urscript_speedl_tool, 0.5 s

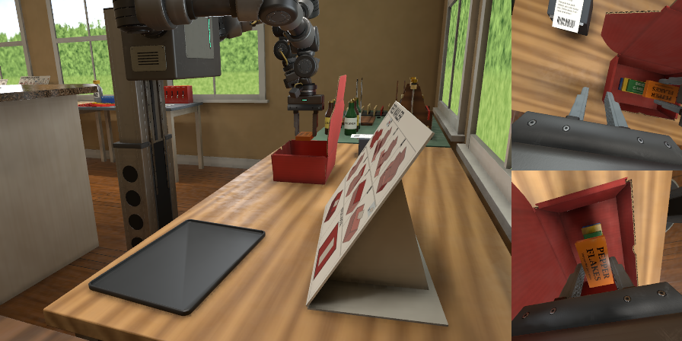R 157 210 1226, 0 100 -1, -95 0 31, 46. L 179 137 1408, 32 94 -11, -31 0 -95, 30. Base. Camera 1146, -1 26 96, 100 3 0

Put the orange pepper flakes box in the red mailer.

speedl(in_tool([-0.005, -0.001, 0.003, 0.00, 0.00, 0.00]), a=5) # right
rq_move(172) # right
speedl(in_tool([0.000, 0.000, 0.000, 0.00, 0.00, 0.00]), a=5) # left
rq_move(185) # left
set_base([0.000, 0.000, 0.000])
